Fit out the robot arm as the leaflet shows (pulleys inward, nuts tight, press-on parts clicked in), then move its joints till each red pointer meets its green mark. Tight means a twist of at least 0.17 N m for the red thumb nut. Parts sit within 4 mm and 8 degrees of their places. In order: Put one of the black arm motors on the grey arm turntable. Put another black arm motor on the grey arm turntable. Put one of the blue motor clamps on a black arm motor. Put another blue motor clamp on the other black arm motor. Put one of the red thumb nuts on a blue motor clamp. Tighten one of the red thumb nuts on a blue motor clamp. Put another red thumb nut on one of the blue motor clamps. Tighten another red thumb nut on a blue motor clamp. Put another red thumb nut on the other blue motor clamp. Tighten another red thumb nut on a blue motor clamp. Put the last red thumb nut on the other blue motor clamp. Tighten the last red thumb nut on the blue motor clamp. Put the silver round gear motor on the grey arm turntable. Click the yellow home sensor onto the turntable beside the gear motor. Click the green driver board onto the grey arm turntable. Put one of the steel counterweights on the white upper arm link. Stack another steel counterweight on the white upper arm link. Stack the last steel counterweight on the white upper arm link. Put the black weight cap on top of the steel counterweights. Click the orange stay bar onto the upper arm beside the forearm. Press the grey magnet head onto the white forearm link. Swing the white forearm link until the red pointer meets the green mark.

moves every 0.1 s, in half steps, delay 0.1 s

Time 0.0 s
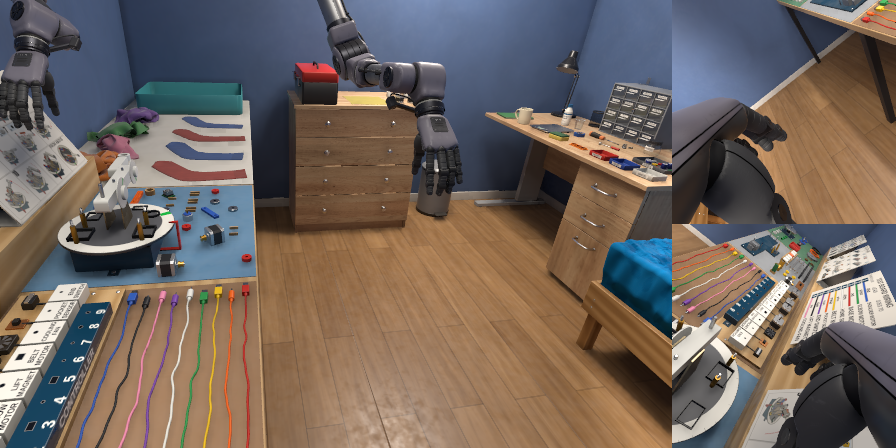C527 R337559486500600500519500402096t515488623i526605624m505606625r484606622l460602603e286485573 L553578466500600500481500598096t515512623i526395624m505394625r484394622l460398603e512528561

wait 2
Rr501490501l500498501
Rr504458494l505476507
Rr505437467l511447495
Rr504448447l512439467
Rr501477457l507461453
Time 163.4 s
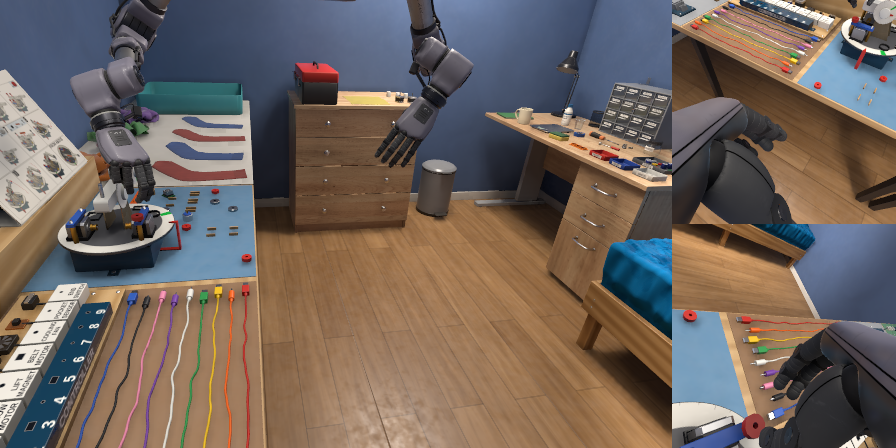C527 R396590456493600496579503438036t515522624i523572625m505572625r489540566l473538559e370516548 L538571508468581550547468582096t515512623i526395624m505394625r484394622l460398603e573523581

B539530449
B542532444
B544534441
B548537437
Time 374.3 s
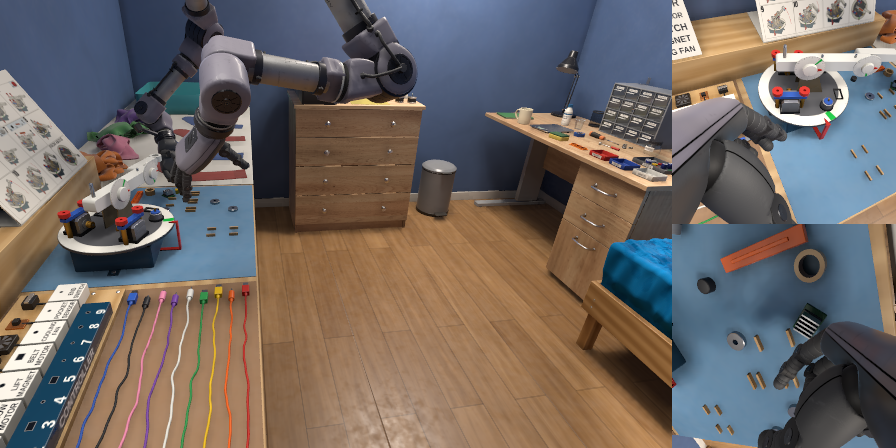C527 R382615554566507425490600501024t515519625i523573626m505544574r489540566l473538559e398518605 L443571441523581554594468509096t515512623i526395624m505394625r484394622l460398603e525523458

R486508504536534452500
R490508507537534451500
R490510507540534452500
R491510510543534453500
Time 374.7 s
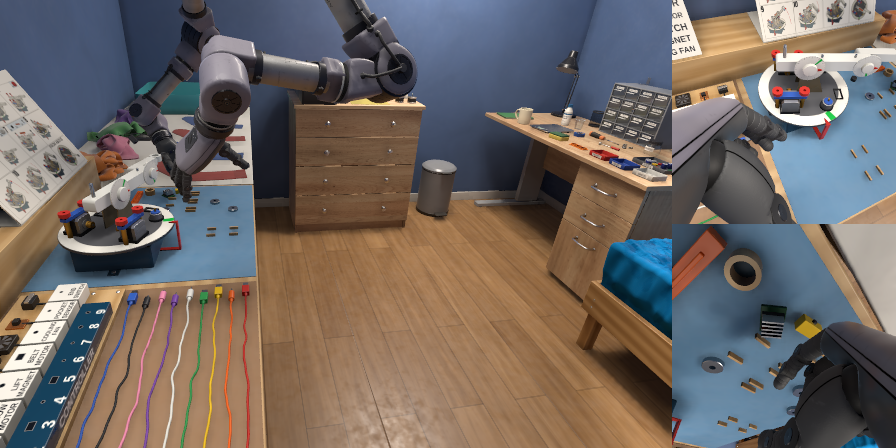C527 R379617555549508413525594522024t515519625i523573626m505544574r489540566l473538559e395520603 L443571441523581554594468509096t515512623i526395624m505394625r484394622l460398603e525523458

R493510510543534453500
R494510511543532453500
R496512515543530455500
R496510517544530456500
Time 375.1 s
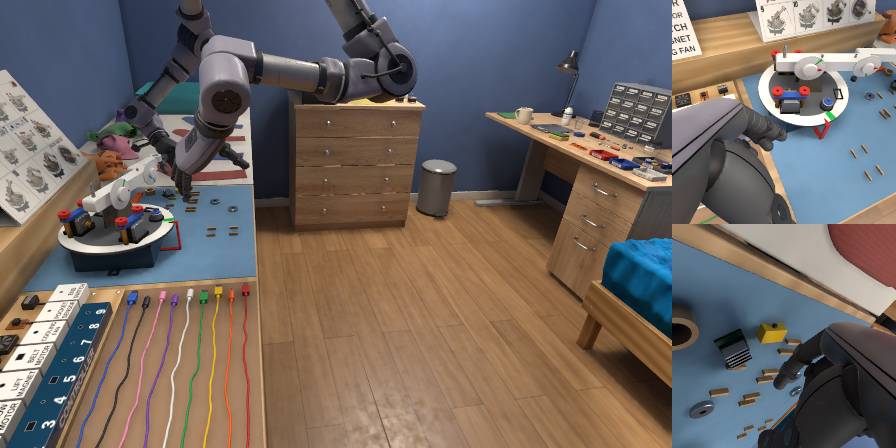C527 R377620557529525408568563539024t515519625i523573626m505544574r489540566l473538559e393522601 L443571441523581554594468509096t515512623i526395624m505394625r484394622l460398603e525523458

R498508516547530458500
R499508518549528457500
R502506519549528457500
R504504518548528459500
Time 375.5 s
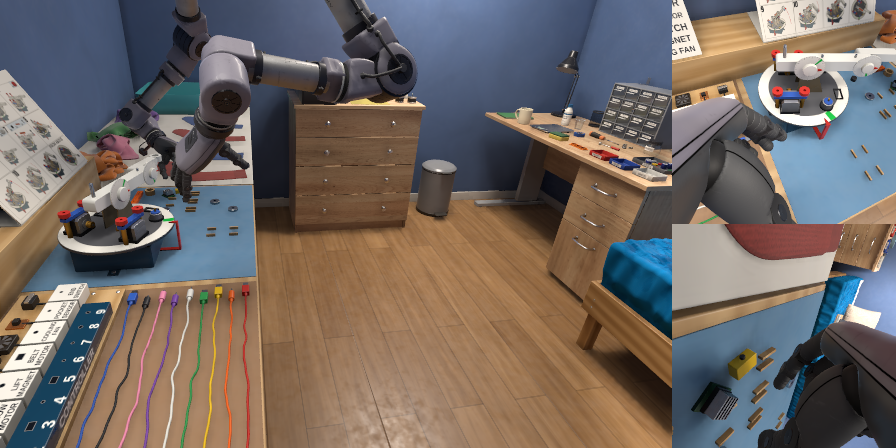C527 R376623561522547414589527537024t515519625i523573626m505544574r489540566l473538559e390524598 L443571441523581554594468509096t515512623i526395624m505394625r484394622l460398603e525523458

R504502520548524461500
R503500516541520469500
R502500510528514479500
R502500505513506490500
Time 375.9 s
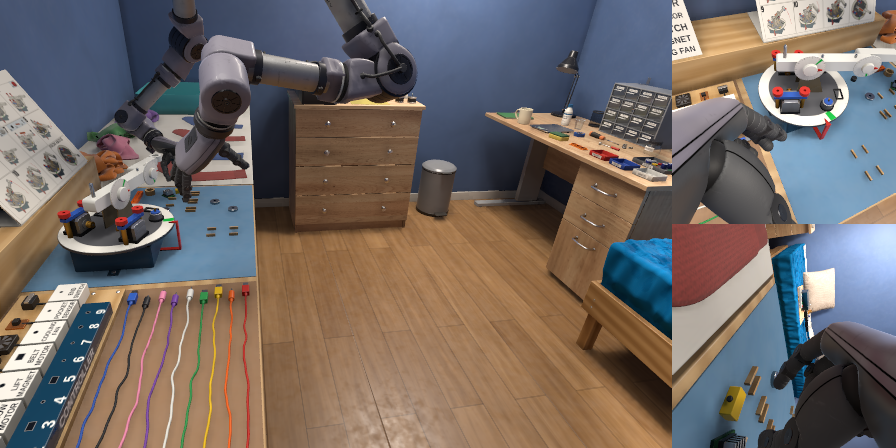C527 R377624566523569432597488521024t515519625i523573626m505544574r489540566l473538559e388525595 L443571441523581554594468509096t515512623i526395624m505394625r484394622l460398603e525523458

R501500502
R500500500500500500500
hold
R500504500
R499518498500496500500
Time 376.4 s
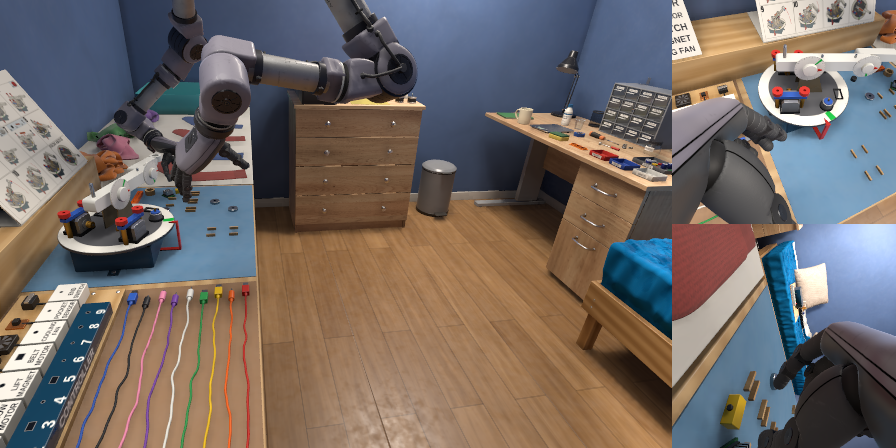C527 R377624566524571434597485519024t515519625i523573626m505544574r489540566l473538559e387526595 L443571441523581554594468509096t515512623i526395624m505394625r484394622l460398603e525523458

R498532496500494500500
R498536495500494500500
R499534498
R499528498502498499500
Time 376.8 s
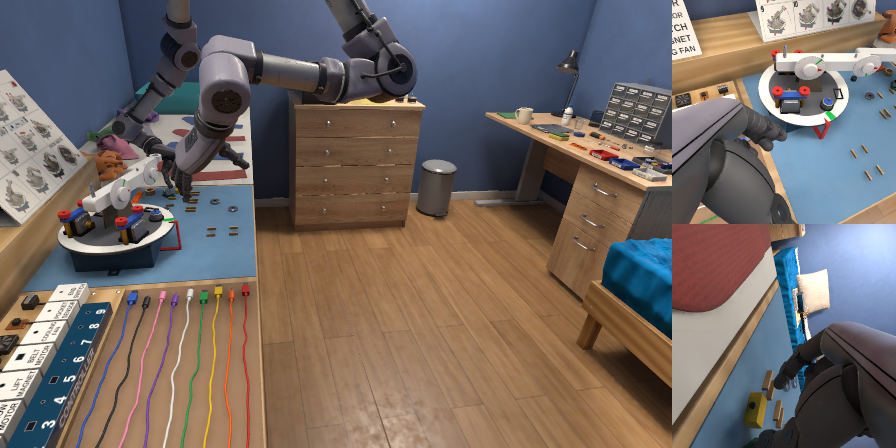C527 R377631566527570434596484522024t515519625i523573626m505544574r489540566l473538559e384530586 L443571441523581554594468509096t515512623i526395624m505394625r484394622l460398603e525523458

R500520500
R500510500
hold
Rt503499500
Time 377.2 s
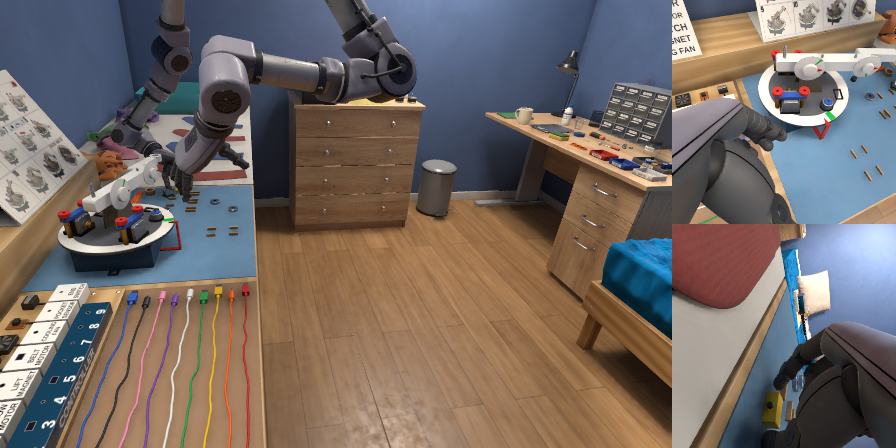C527 R377634566527571435596484523024t513520624i523573626m505544574r489540566l473538559e380533579 L443571441523581554594468509096t515512623i526395624m505394625r484394622l460398603e525523458

Rt503503500i500499500
Rt503506500i500495500
Rt503505500
Rt503505500i500495500
Rt503505500i500495500
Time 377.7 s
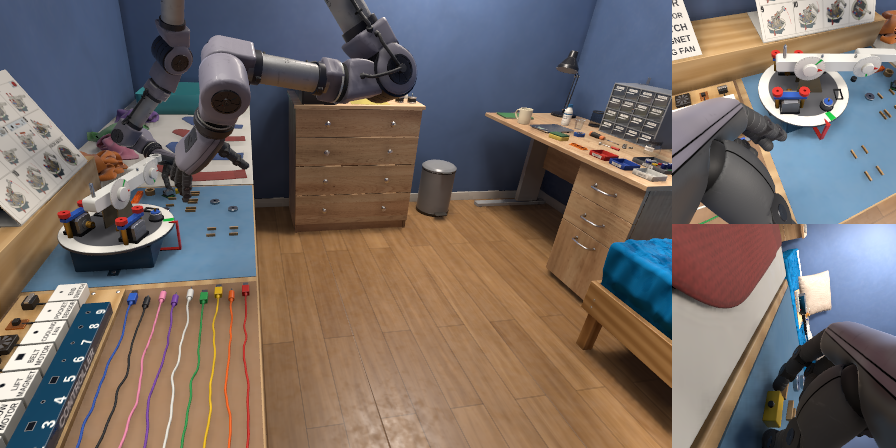C527 R376634566527571435596485523020t512522624i522570626m505544574r489540566l473538559e380533579 L443571441523581554594468509096t515512623i526395624m505394625r484394622l460398603e525523458

Ri500495500
Rt503506500i500495500
Rt503507500i500495500
Rt503507500i500495500
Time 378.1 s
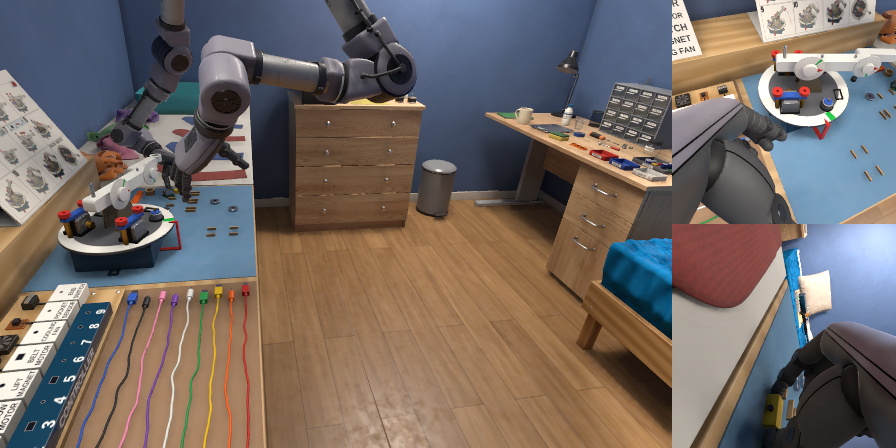C527 R376634566527571435596485523017t512522625i522565626m505544574r489540566l473538559e380533579 L443571441523581554594468509096t515512623i526395624m505394625r484394622l460398603e525523458

Rt503504499i500498499
R504502498t503509498i499494498m500500499r500500499l500500499
Rt503515497i499489496m500500497r500500497l500500497
Rt504517496i499486495
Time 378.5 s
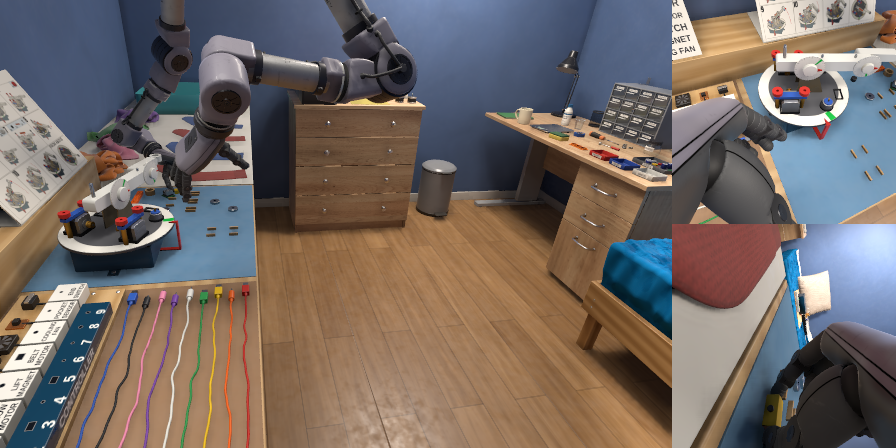C527 R377634566527571435596484523014t512524624i522563626m505544573r489540565l473538559e380533579 L443571441523581554594468509096t515512623i526395624m505394625r484394622l460398603e525523458

Ri499486495m500500497r500500497
Rt503516496i499485495m500500497r500500497l500500498
Rm500500497l500500498
Rm500500497r500500497l500500498
R502498499m500500497r500501497l500501498
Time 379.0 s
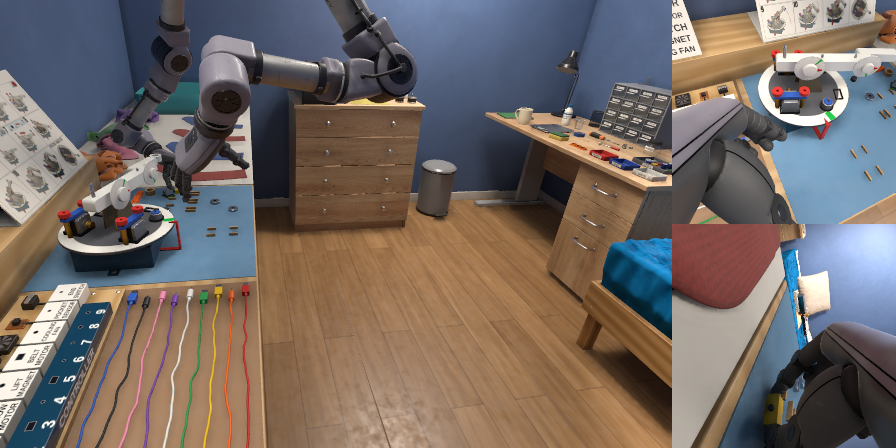C527 R377634566527571435596484523012t512526624i522562625m505544569r489540561l473538556e380533579 L443571441523581554594468509096t515512623i526395624m505394625r484394622l460398603e525523458

R500478500
R500456500500498500500t504513497i499487496m500500497r500501497l500501498
R499452507502482504500t503511497i499489496m500500497r500501498l500501498
R497464508501464508500t503513497i499487495
